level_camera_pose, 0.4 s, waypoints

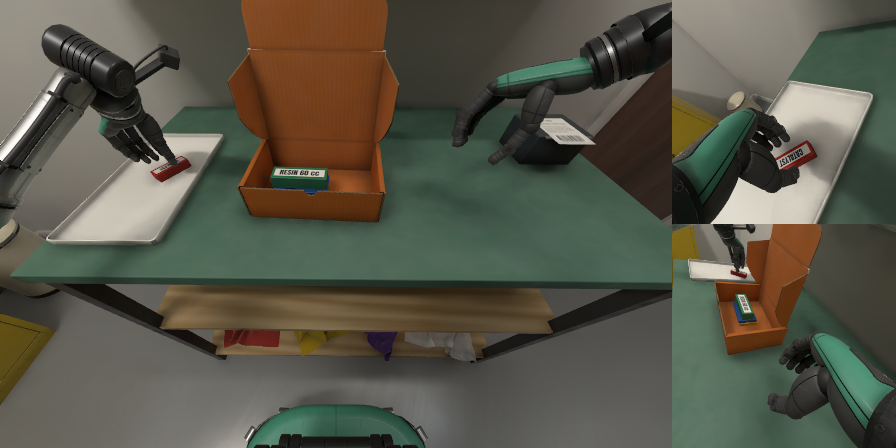R 228 197 326, -30 93 -20, -70 -7 71, 45, tips 15 17 124, 21 77 125, 4 76 125, -12 77 122, -28 80 109. L -376 281 429, 7 99 8, 82 -1 -57, 38, tips 15 -20 125, 21 -74 125, 4 -74 125, -13 -74 122, -27 -76 109. Base. Head 0 33. Camera 1147, 0 77 64, 100 0 0
R557549332470593480430493571045t500500500i500500500m500500500r500500500l500500500 L406570357507599508582499443038t500500500i500500500m500500500r500500500l500500500 B500500500 E500500

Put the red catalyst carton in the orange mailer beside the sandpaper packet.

Ri501500500m500501500 L406576357507599508582499443038t500500499
